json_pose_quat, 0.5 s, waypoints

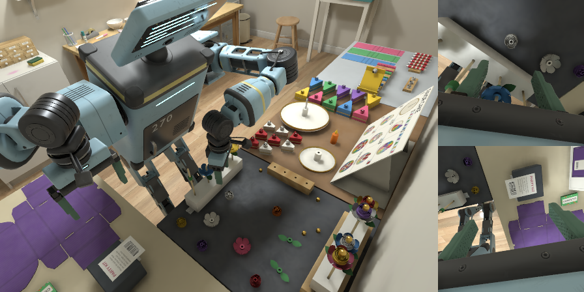R 321 -381 364, 0 0 -100, 0 -100 0, 110. L 361 -28 140, 0 0 -100, 41 -91 0, 67. Base. Camera 772 -450 819, -51 52 -68, 76 65 -7
{"right": {"position": [0.321, -0.381, 0.364], "rotation": [0.000, -1.000, 0.000, -0.001], "gripper": 0.110}, "left": {"position": [0.361, -0.028, 0.140], "rotation": [0.002, -0.977, -0.212, -0.001], "gripper": 0.067}, "base": [0.000, 0.000, 0.000]}

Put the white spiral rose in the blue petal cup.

{"left": {"position": [0.379, -0.017, 0.057], "rotation": [0.002, -0.934, -0.357, -0.003], "gripper": 0.045}}
